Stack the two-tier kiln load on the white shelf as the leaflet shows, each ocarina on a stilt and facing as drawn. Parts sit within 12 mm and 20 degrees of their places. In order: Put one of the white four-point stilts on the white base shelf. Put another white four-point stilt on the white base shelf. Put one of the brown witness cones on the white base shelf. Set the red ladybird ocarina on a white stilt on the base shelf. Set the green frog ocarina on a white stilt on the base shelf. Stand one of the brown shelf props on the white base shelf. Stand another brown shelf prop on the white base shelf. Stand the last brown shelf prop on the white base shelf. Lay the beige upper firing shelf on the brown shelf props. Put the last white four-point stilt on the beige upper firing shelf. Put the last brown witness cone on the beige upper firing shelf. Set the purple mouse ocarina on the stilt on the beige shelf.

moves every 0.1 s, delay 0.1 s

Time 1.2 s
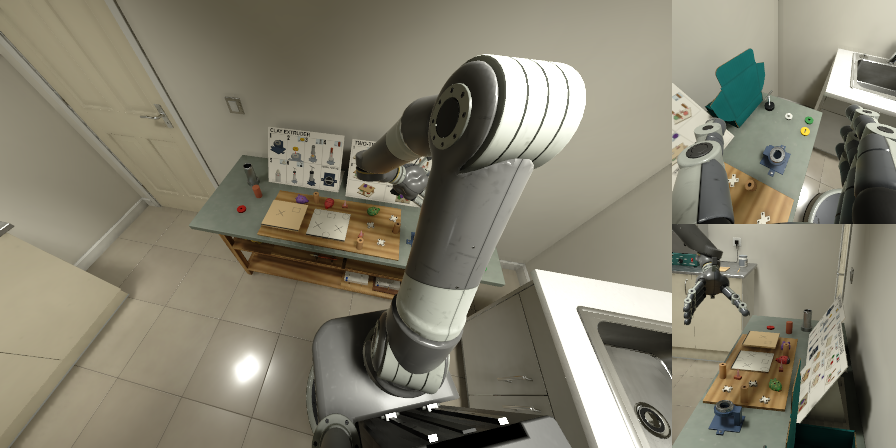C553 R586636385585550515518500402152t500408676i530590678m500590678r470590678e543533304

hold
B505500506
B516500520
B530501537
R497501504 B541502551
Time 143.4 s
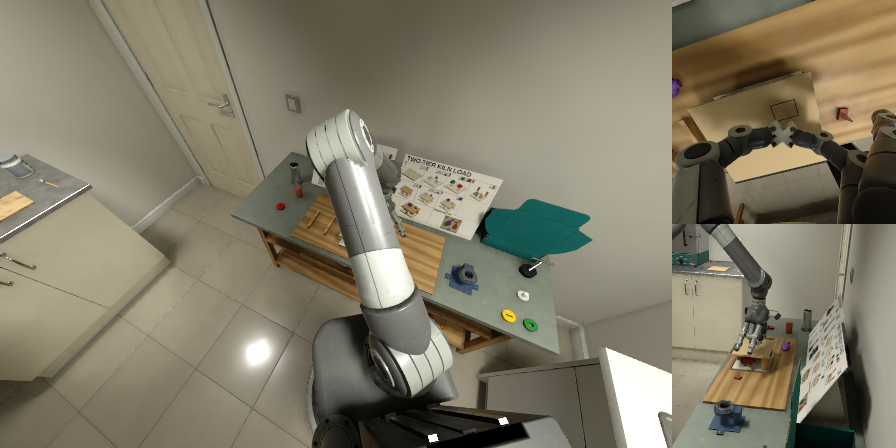C553 R544698397503600498575497434023t500474658i530616664m500520660r470619662e505563336

R465509506500479500500
R479514503500487501500
R492516501500495501500
R498514500
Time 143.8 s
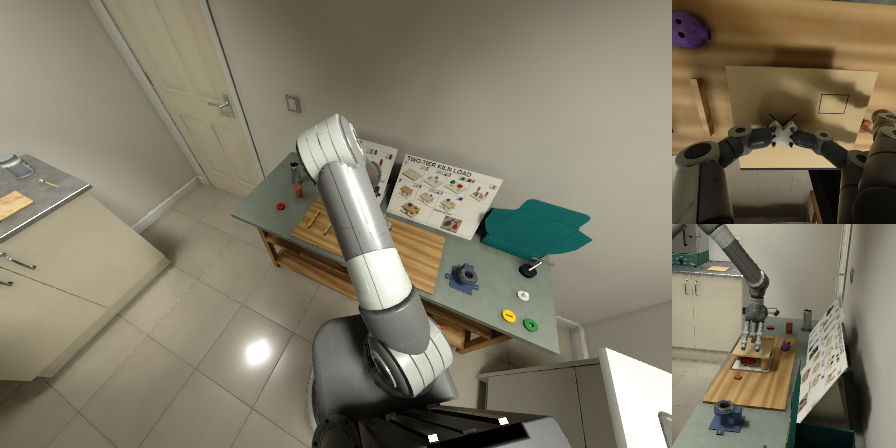C553 R531703399503600498590496457023t500474658i530616664m500520660r470619662e501564335

R500509500501499500500m500499500
Rt500501500
R500500500500500500500t500499500m500501500
R500500500t500497500m500502500
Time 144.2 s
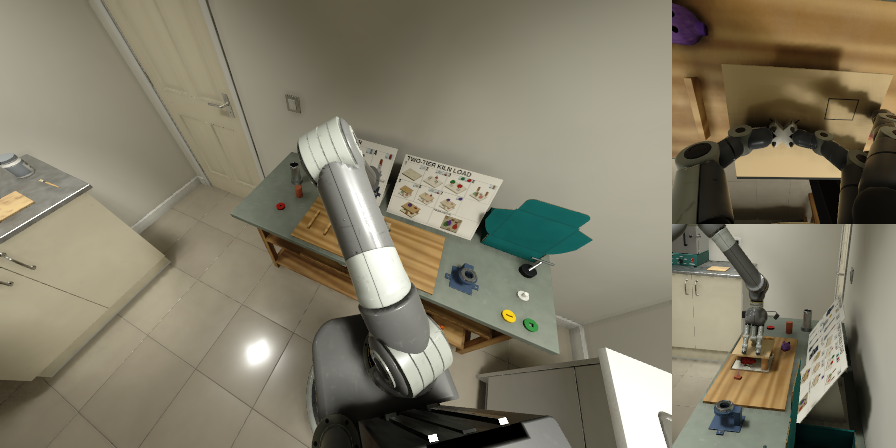C553 R530706399503600499591497458023t500474658i530616664m500520660r470619662e501566337

Rt500496500m500504500
Rt500495500m500505499
Rt500495500i500504497m500506500r500503498
Ri500507495r500504496
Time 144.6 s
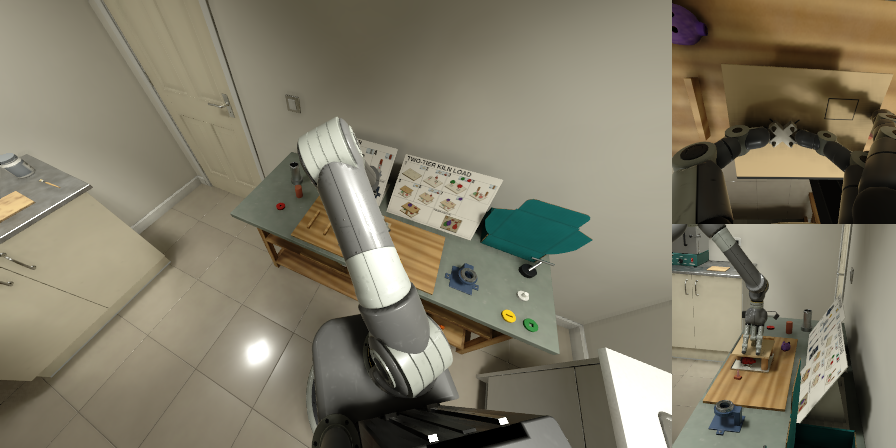C553 R530706399503600499591497458031t500470658i530616664m500525660r470619662e501566337

Rt500499500i500507494r500505496
Ri500505496m500501500r500505496
Rt500501500i500503497
Rt500502500
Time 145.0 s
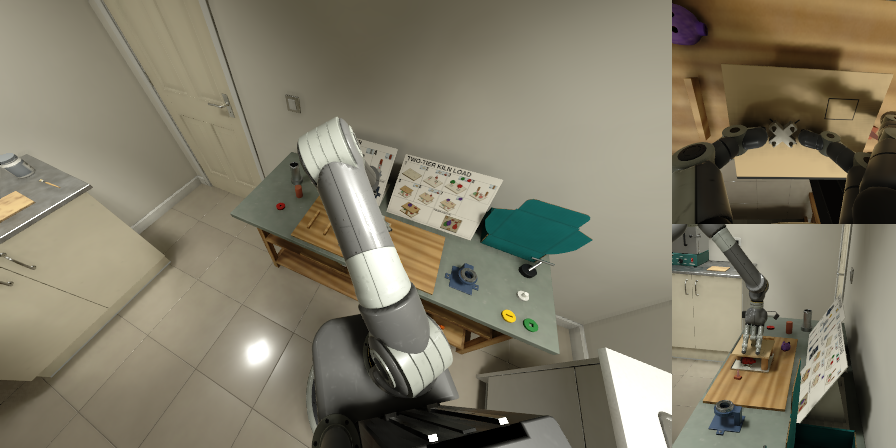C553 R530706399503600499591497458037t500468658i530624658m500528660r470622659e501566337

hold
Ri500504496
Ri500505496
R500498500
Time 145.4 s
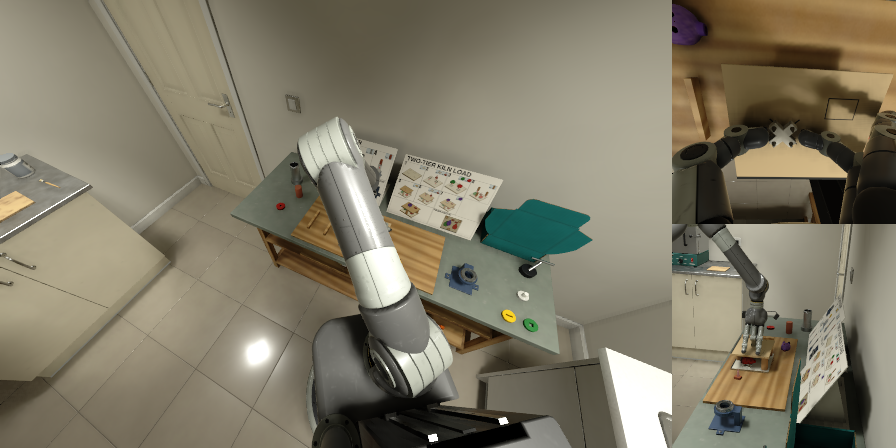C553 R530706399503600499591497458035t500470658i530621660m500528660r470624657e501566337

R501491499
R503483497500497500500i500501499
R513482490500487500500
R525487482500477500500t500496500m500504500
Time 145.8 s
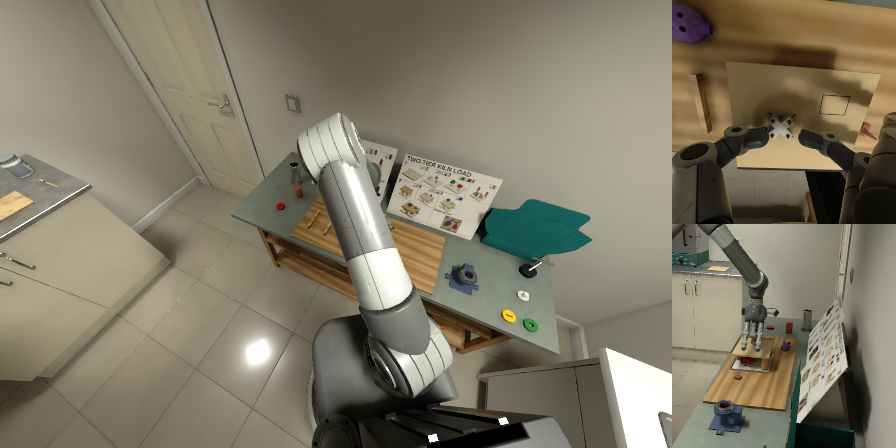C553 R532701398503600499593497462035t500470658i530625657m500528660r470624657e501563335

R533493476500471501500t500495500m500506500
R537498473500468501500m500505500
R538502471500467500500
R537505471499467500500
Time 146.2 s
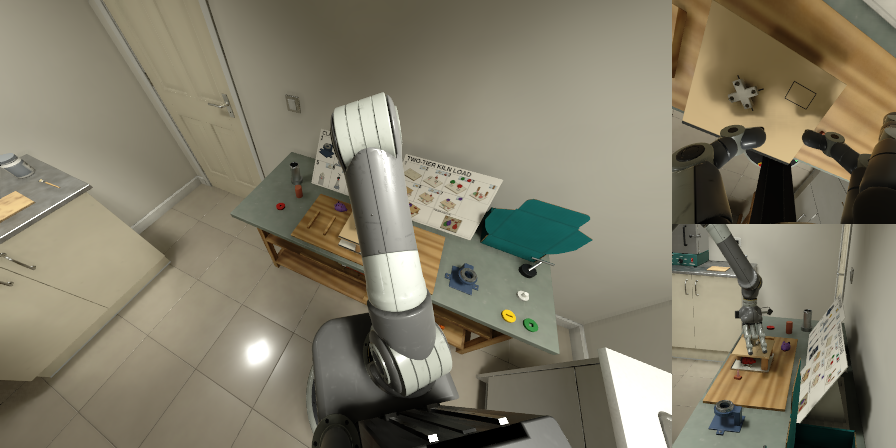C553 R547699387503600501600497508044t500465658i530625657m500533660r470625657e515553331

R536510472499467500500
R535515474500467500500
R530519477500470500500
R524520482500475499500
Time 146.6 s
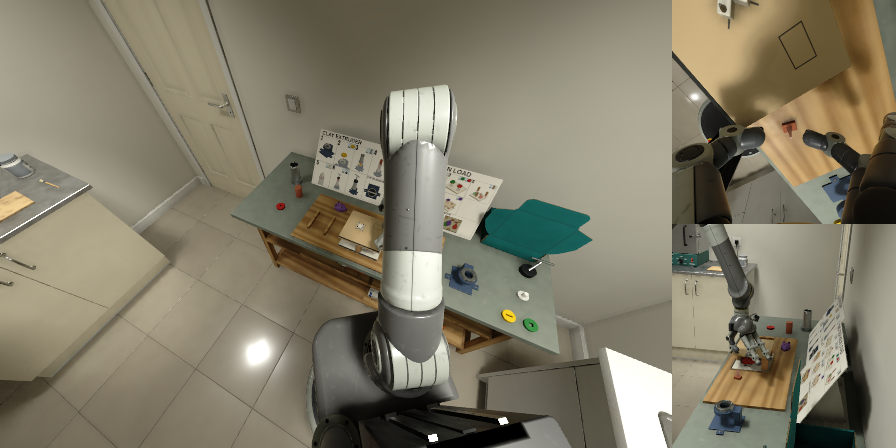C553 R562704375502600502583497556045t500465658i530625657m500534660r470625657e533550331

R516517487500482499500
R510511492500488500500
R505505496500494500500
R501502499
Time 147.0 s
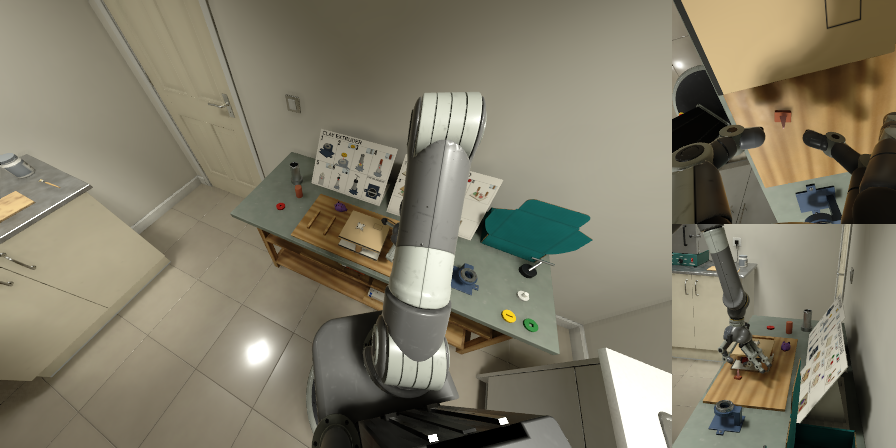C553 R569711370502600502566497575045t500465658i530625657m500534660r470625657e545552333

hold
hold
hold
R500511500500499500500t500502500m500497500
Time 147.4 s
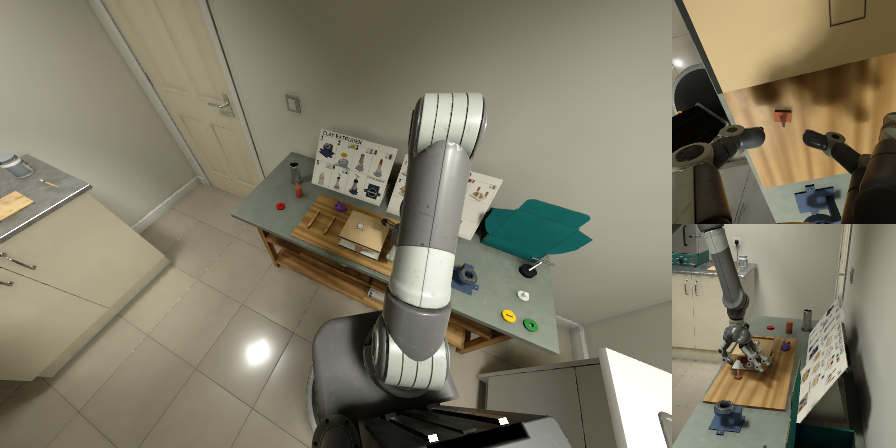C553 R569711370502600502566497575045t500465658i530625657m500534660r470625657e546552333

R500523501500498500500t500499501i500498501m500498499r500498501
R500529501t500501500i500496503m500496499r500497503
R500528501501499500500t500503500i500500499m500499500r500500499
R500521500i500498502m500499500r500498502
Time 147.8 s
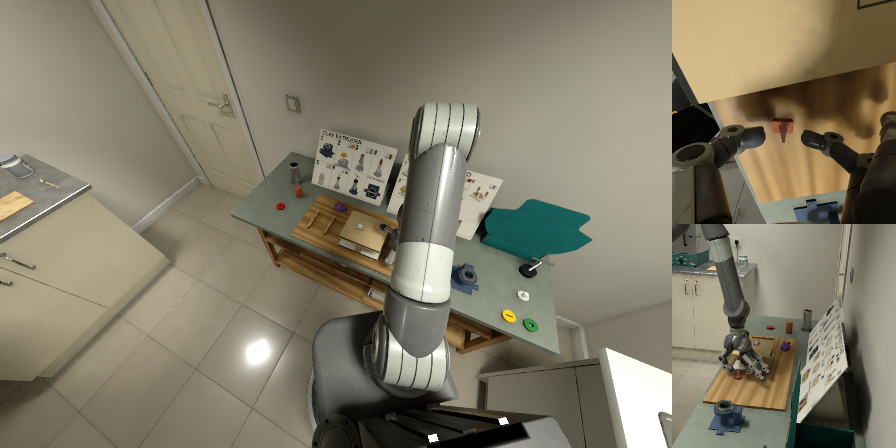C553 R569721371502600502564497577042t500465658i530622659m500531660r470623658e549558338

R499513500t500502500i500503498r500501499
R500506500r500505496
Rr500505496
hold
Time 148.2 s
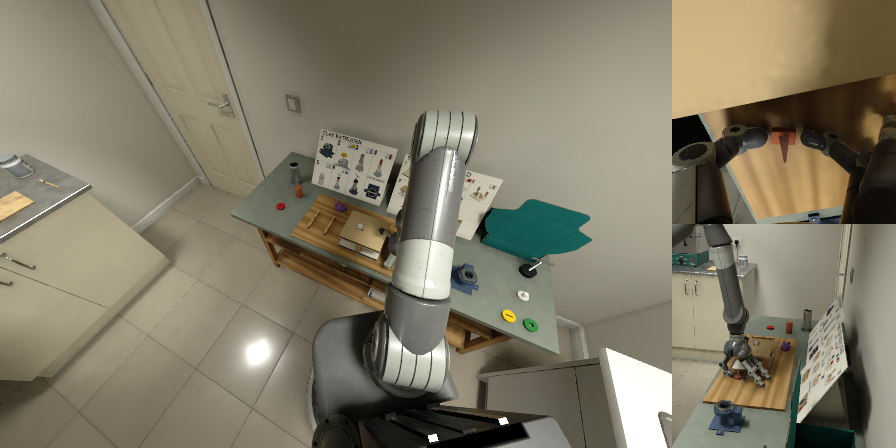C553 R569726371502600503564496577039t500468658i530625657m500531660r470623658e552563342

Rt500504500m500496500
Rt500505500m500495500
hold
Rt500503500m500495500
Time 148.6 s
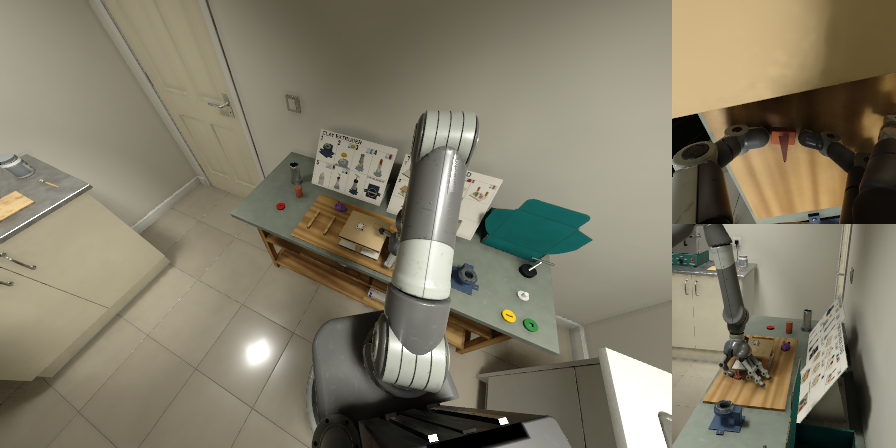C553 R569726371502600503564496577033t500471658i530625657m500527660r470623659e552563342

Rt500503500m500495500
hold
Rt500498500m500499500
Rt500499499i500498502m500499499r500500499
Ri500497503r500499501
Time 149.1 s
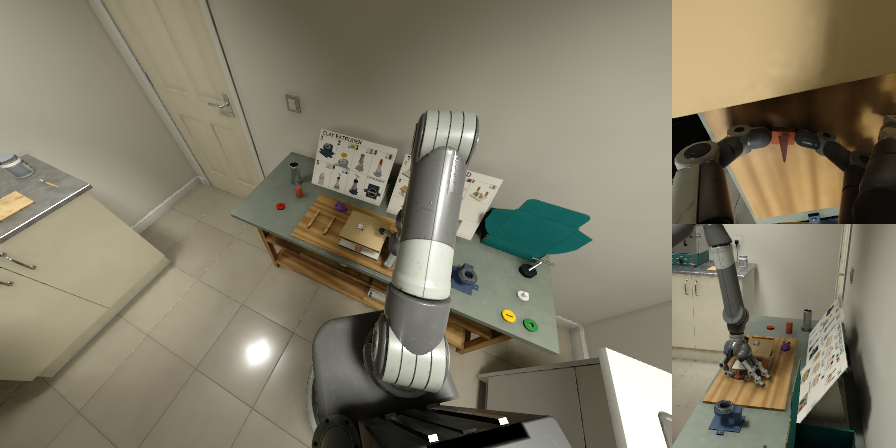C553 R569726371502600503564496577028t500472658i530625657m500523660r470623659e552563342

Rt500501499i500496503m500498499r500498501
Ri500497503
Rt500501500i500498502r500499500
Ri500496503r500496503
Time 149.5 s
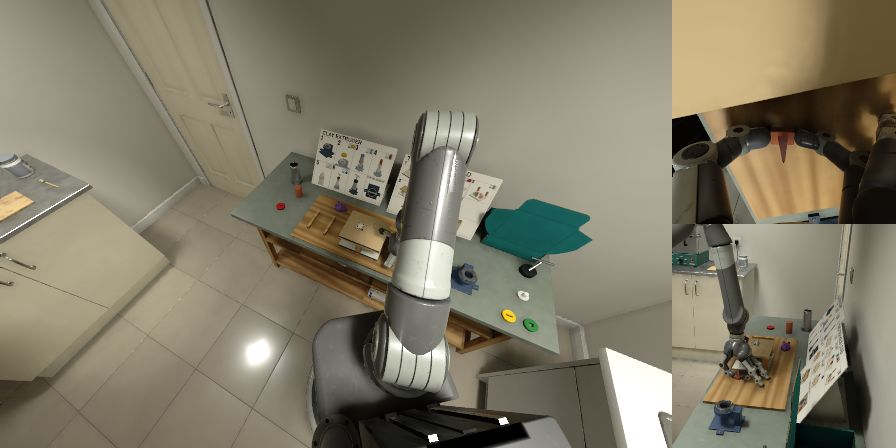C553 R569726371502600503564496577028t500472657i530621660m500523659r470620661e552563342

Ri500498501
hold
R500499500
R500491500i500505496
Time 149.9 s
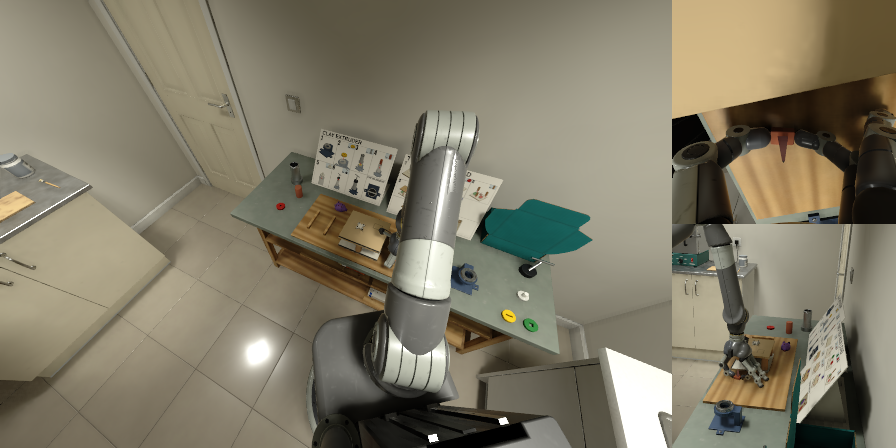C553 R569726371502600503564496577028t500472657i530614666m500523659r470616664e552563342

R500482500
R500478499
R500479499
R500487500
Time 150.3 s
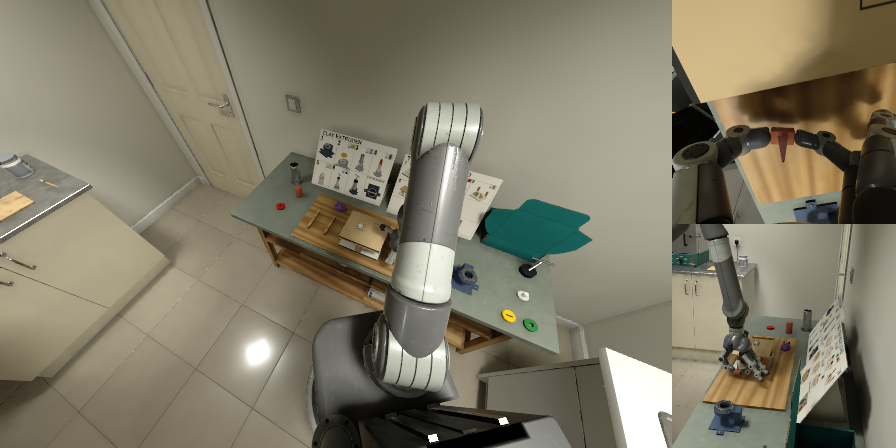C553 R569718371502600503564496577028t500472657i530616664m500523659r470616664e550558338

hold
hold
hold
R499493502499506500500
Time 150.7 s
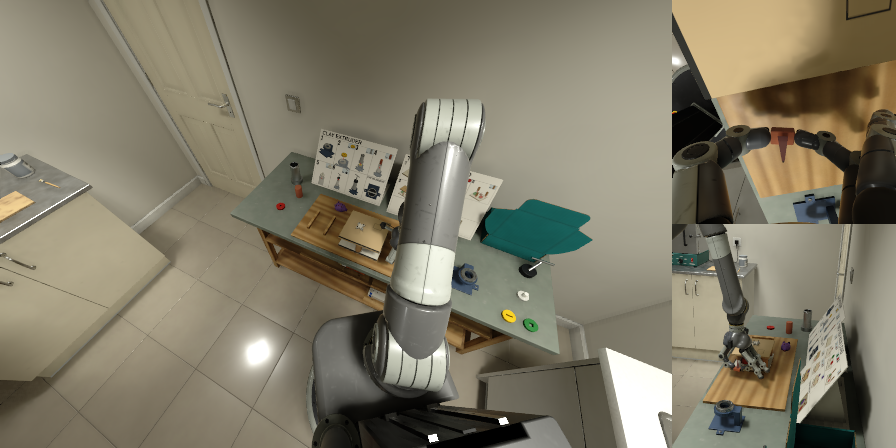C553 R569716371502600503564496577028t500472657i530616664m500523659r470616664e548556336

R497485505499513500500
R494477509500521500500
R492472512500527500500
R489472517500530501500
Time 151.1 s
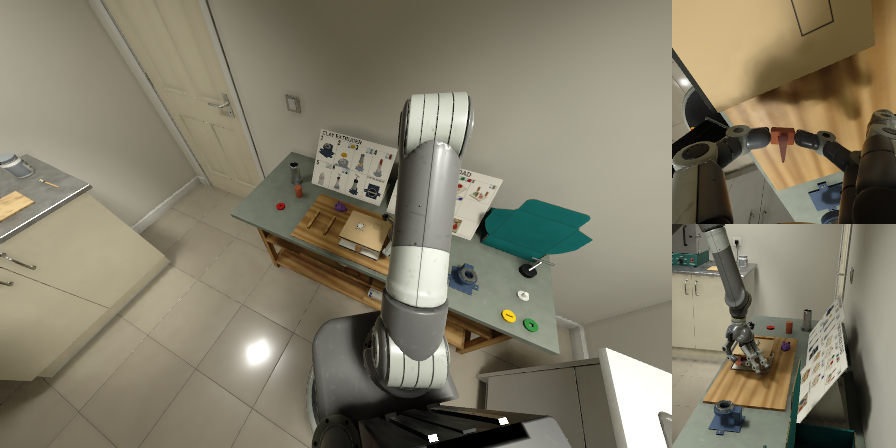C553 R567708373503600502581497559028t500472657i530616664m500523659r470616664e542553334

R485475523500532500500
R483482528499532500500
R480490532499532500500
R479497533499533500500
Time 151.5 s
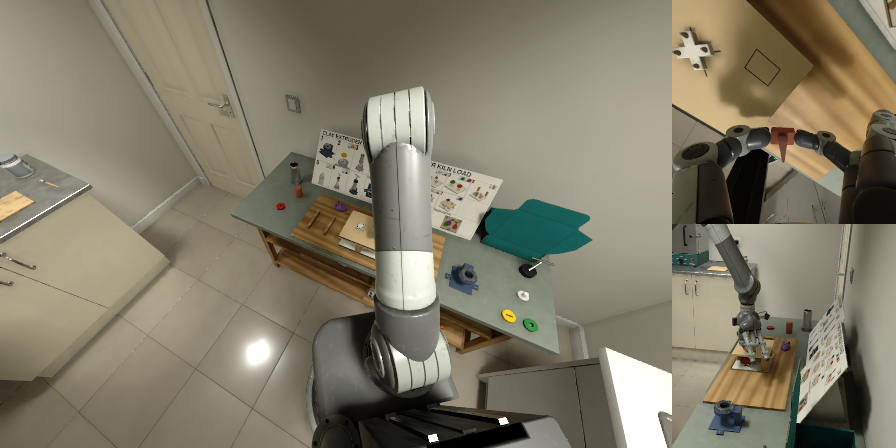C553 R560699384502600500599498513028t500472657i530616664m500523659r470616664e527551332

R479501532500532499500
R482505528500528499500
R486509522500523499500
R493514513501515500500
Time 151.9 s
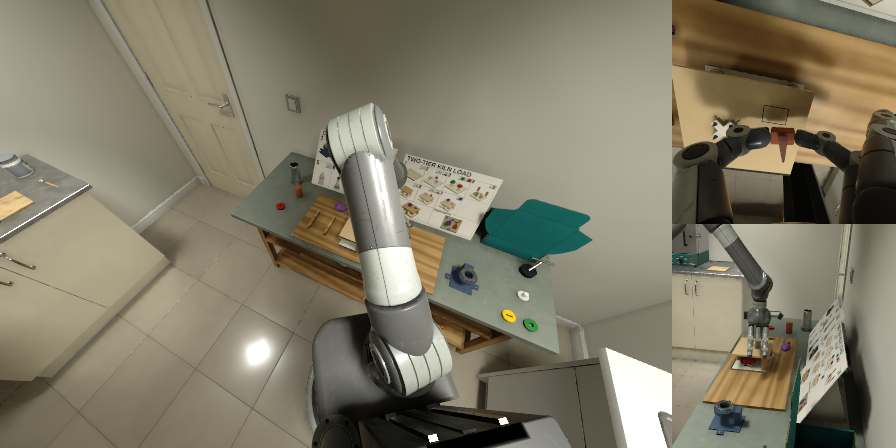C553 R552700397503600498594496467028t500472657i530616664m500523659r470616664e514560337

R497516505501506500500
R499513501
R500508500501500500500i500502498
R500503500i500501499m500499500
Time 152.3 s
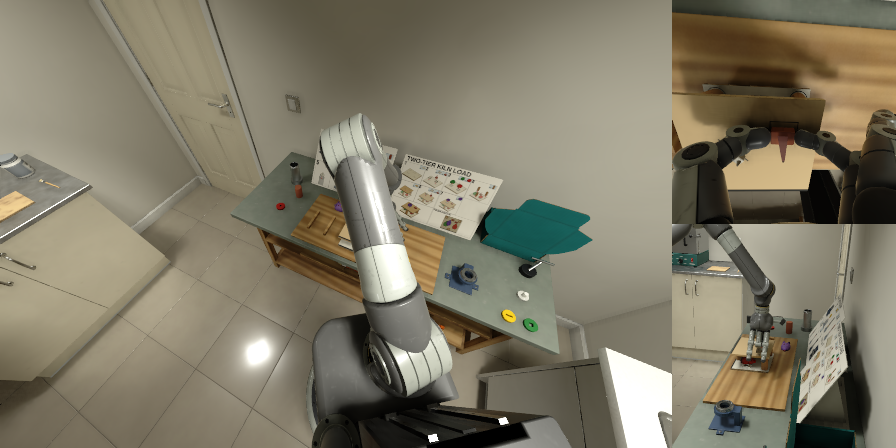C553 R550706400503600498590496457028t500472657i530616664m500523659r470616664e510567342

Rt500499500i500501500m500501500
Rt500497500m500502500
Rt500496500m500504500
Rt500495500i500501500m500505500
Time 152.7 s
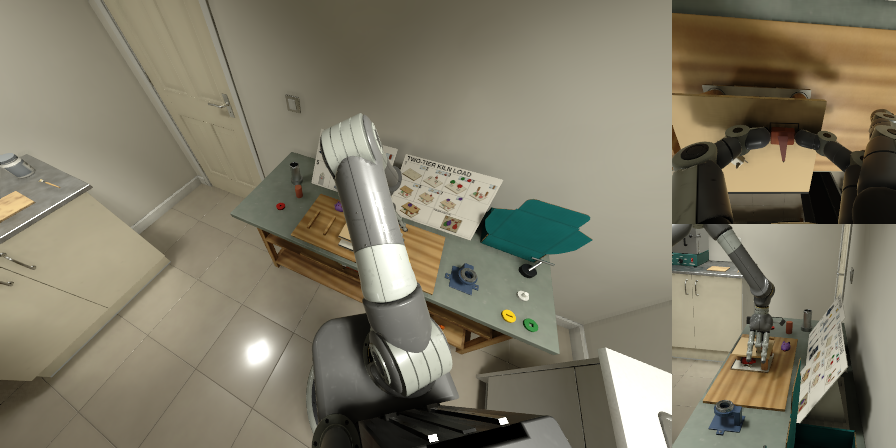C553 R550706400503600499590496457030t500470657i530615665m500524660r470616664e511567342

Rt500497500i500504497m500505500r500504497
Ri500505496r500505496
Ri500505495m500502500r500506495
Ri500505495r500505496
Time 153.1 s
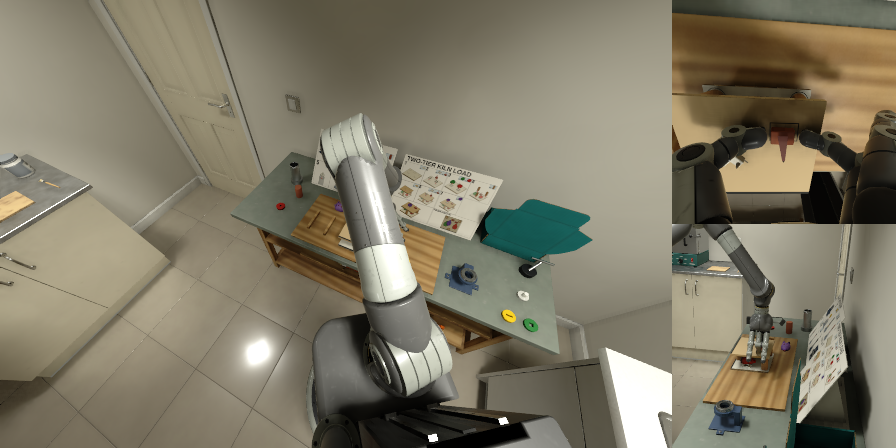C553 R550706400503600499590496457039t500467657i530619662m500529660r470619661e510567342

R501498500i500505496r500504497
R501489500i500503497r500503498
R500479500
R500476499i500505496
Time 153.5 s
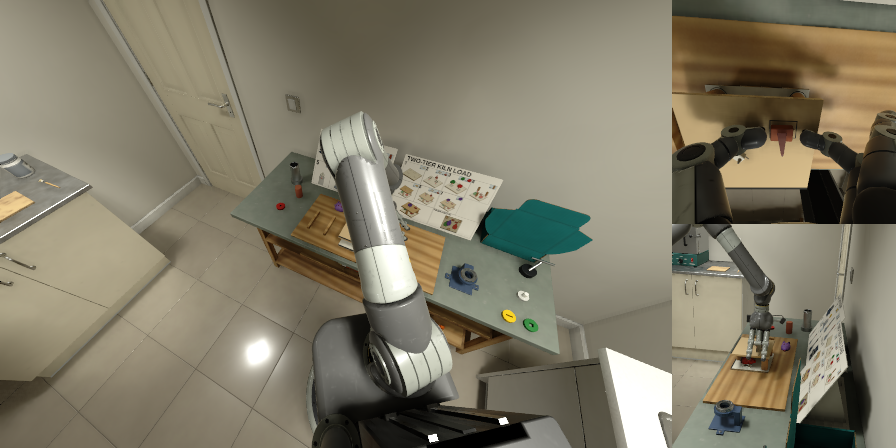C553 R550703400503600499590497457040t500467657i530619662m500530660r470625657e510566341

R499479499i500508493
R500488500
Ri500504496
hold
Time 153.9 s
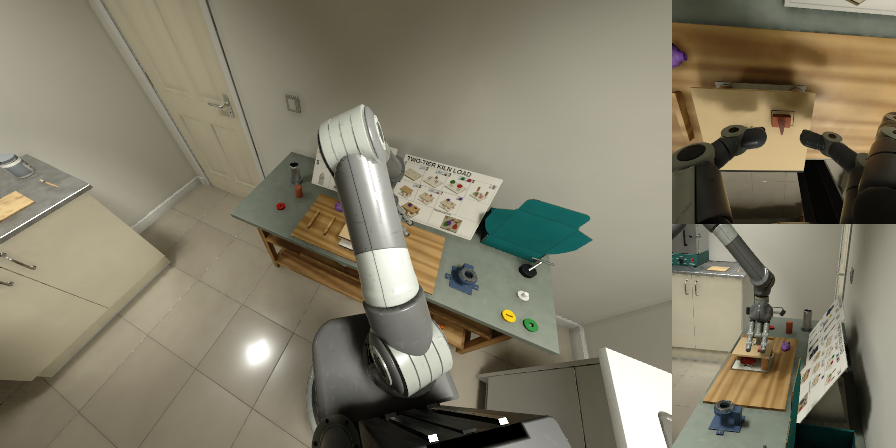C553 R550695400503600499590497457040t500467657i530625657m500530660r470624658e510561337

hold
Rt500500501m500501501
Rt500494508i500495504m500507506r500496503
Rt500477518i500485512m500526517r500488509
Rt500457520i500474518m500546519r500477516
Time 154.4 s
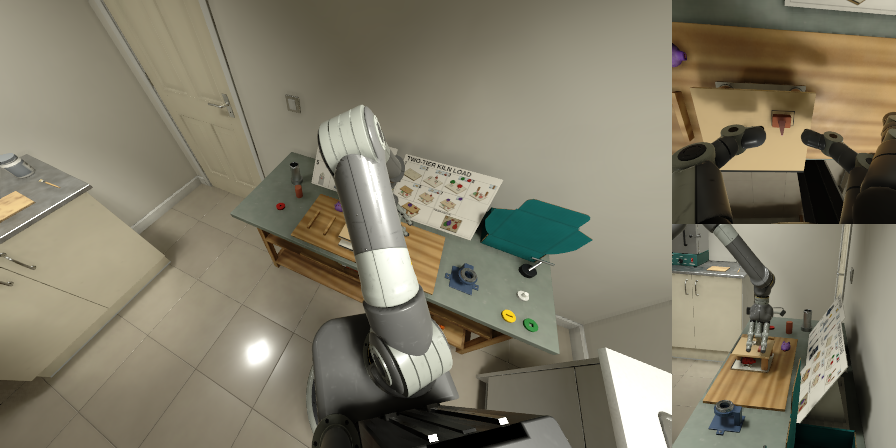C553 R550695400503600499590496457047t500464662i530622659m500534664r470620661e510561337

Rt500452511i500472516m500550510r500474514
Rt500466503i500479511r500483508
Rt500482498m500515498
Rt500490497m500506499r500498500
